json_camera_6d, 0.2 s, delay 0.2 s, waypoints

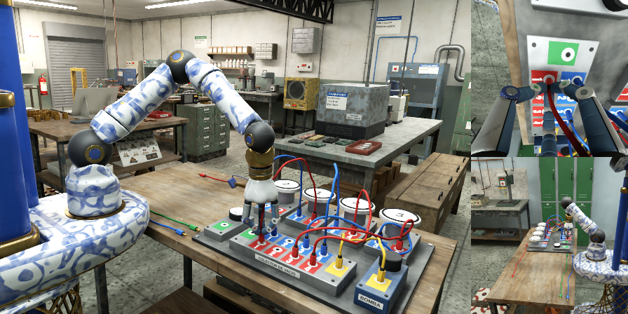R 70 191 895, 5 95 30, 90 -17 39, 5, tips 0 -13 145, 10 4 144, -8 3 144. Base. Camera 1363, 3 -96 -26
{"arm": {"position": [0.070, 0.191, 0.895], "rotation": [-0.426, -0.249, 0.870, 0.904, -0.166, 0.395], "gripper": 0.005, "thumb": [0.000, -0.013, 0.145], "index": [0.010, 0.004, 0.144], "middle": [-0.008, 0.003, 0.144]}, "base": [0.000, 0.000, 0.000]}

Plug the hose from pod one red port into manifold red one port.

{"arm": {"position": [0.070, 0.206, 0.899], "rotation": [-0.426, -0.250, 0.870, 0.904, -0.163, 0.396], "gripper": 0.000, "thumb": [0.000, -0.002, 0.140], "index": [-0.006, -0.004, 0.135], "middle": [0.007, -0.003, 0.135]}, "base": [0.000, 0.000, 0.000]}
